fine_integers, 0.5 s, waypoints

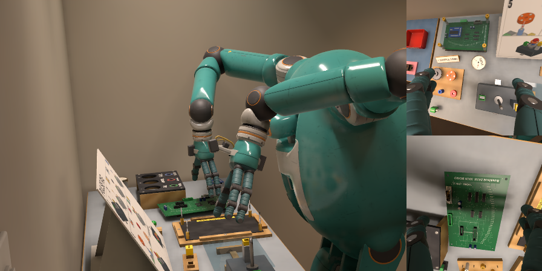R 323 -263 77, 1 -8 -100, -21 98 -8, 126, tips 0 -84 140, 12 83 141, -12 83 141. L 381 421 201, 43 23 -87, 6 -97 -23, 126, tips 0 75 145, 12 -74 147, -12 -74 147. Base. Camera 605 1688 600, -14 -97 -18, -99 16 -7
32336,-26260,7660,-3255,31186,-1193,12610,0,-8405,14014,1152,8314,14092,-1151,8314,14093,38148,42138,20098,-28312,-90,-6453,12610,0,7513,14545,1151,-7409,14653,-1151,-7409,14653,0,0,0

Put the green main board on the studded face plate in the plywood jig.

32352,-26429,6998,-1459,31267,-1226,12610,0,-8433,13999,1152,8348,14075,-1152,8348,14075,38195,42180,20147,-28301,-80,-6465,12610,0,7516,14544,1152,-7410,14652,-1151,-7410,14652,-24,18,-2
